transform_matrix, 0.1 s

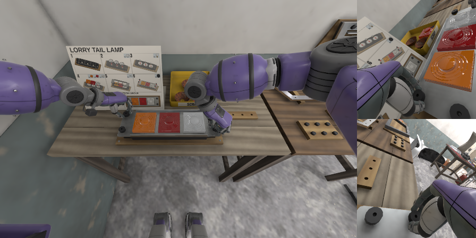R 389 -158 60, 0 0 -100, -45 -89 0, 18, tips 15 28 124, 23 62 125, 6 61 125, -10 43 56. L 468 240 60, 0 -1 -100, -76 65 0, 18, tips 16 -31 124, 23 -66 126, 6 -63 125, -10 -43 56. Base. Head 0 54. Camera 111 -1 514, 58 0 -81, 0 -100 0
right matrix: 0.893 -0.450 0.003 0.389 -0.450 -0.893 0.000 -0.158 0.003 -0.001 -1.000 0.060; gripper: 0.018; thumb: 0.015 0.028 0.124; index: 0.023 0.062 0.125; middle: 0.006 0.061 0.125; ring: -0.010 0.043 0.056
left matrix: -0.654 -0.757 0.001 0.468 -0.757 0.654 -0.005 0.240 0.003 -0.004 -1.000 0.060; gripper: 0.018; thumb: 0.016 -0.031 0.124; index: 0.023 -0.066 0.126; middle: 0.006 -0.063 0.125; ring: -0.010 -0.043 0.056
base: 0.000 0.000 0.000
head: -0.001 0.948

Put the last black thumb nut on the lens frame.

right matrix: 0.817 -0.577 0.003 0.389 -0.577 -0.817 -0.001 -0.158 0.003 -0.001 -1.000 0.060; gripper: 0.004; thumb: 0.017 0.050 0.117; index: 0.021 0.050 0.120; middle: 0.006 0.052 0.121; ring: -0.010 0.042 0.056
left matrix: -0.761 -0.649 -0.003 0.469 -0.649 0.761 0.000 0.242 0.002 0.002 -1.000 0.059; gripper: 0.003; thumb: 0.017 -0.051 0.118; index: 0.022 -0.052 0.121; middle: 0.006 -0.055 0.122; ring: -0.010 -0.044 0.056
head: -0.001 0.946
